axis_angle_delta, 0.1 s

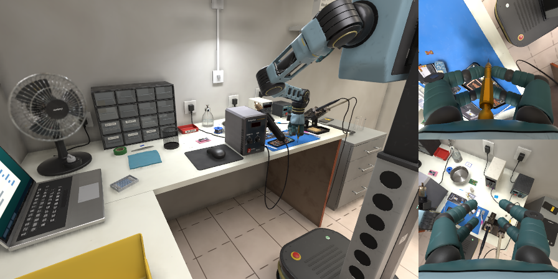R 470 -222 1168, 58 27 -77, 42 -91 0, 35, tips 19 -26 131, 19 26 131, -19 26 131, -19 -26 131. L 370 -19 783, 0 0 -100, -82 57 0, 5, tips 19 10 108, 19 -11 108, -19 -7 108, -19 7 108. Base. Camera -353 844 1214, 82 -41 -39, -46 -89 -2

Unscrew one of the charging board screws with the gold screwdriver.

right position: 0.1 0.0 0.0; rotation: 0.81 -0.57 0.14 0.1; gripper: 3.4; thumb: 0.0 0.0 0.0; index: 0.0 0.0 0.0; middle: 0.0 0.0 0.0; ring: 0.0 -0.1 0.0
left position: 0.4 -0.1 0.9; rotation: 0.04 0.04 -1.00 1.8; gripper: 0.0; thumb: 0.0 -0.3 -0.2; index: 0.0 0.3 -0.1; middle: 0.0 0.2 -0.2; ring: 0.0 -0.3 -0.2
base: 0.0 0.0 0.0
